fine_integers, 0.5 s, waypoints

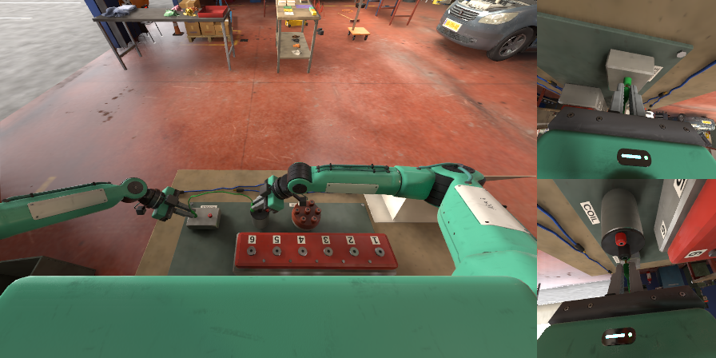R 444 46 141, 1 65 -76, -100 0 -1, 10. L 444 301 75, 0 -65 -76, 100 0 0, 10. Base. Head 0 53. Camera 128 1 709, 60 0 -80, 0 -100 0
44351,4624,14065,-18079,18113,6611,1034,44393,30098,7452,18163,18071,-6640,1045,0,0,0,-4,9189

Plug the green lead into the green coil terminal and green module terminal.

44370,4564,13689,-18156,18183,6612,7,44384,30107,7152,18186,18116,-6596,28,5,-10,-3,-7,9188
